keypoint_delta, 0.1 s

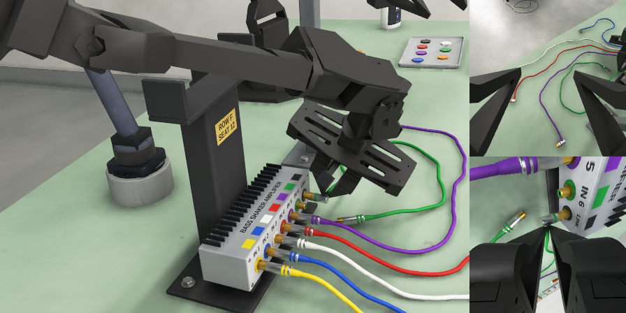R 86 377 609, -19 86 48, -79 -42 44, 6. L 294 213 830, 30 61 -74, -93 0 -38, 66. Camera 428, -5 46 89, 99 10 0

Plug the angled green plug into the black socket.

R498500502495499501502502497 L500500500500500500500500500
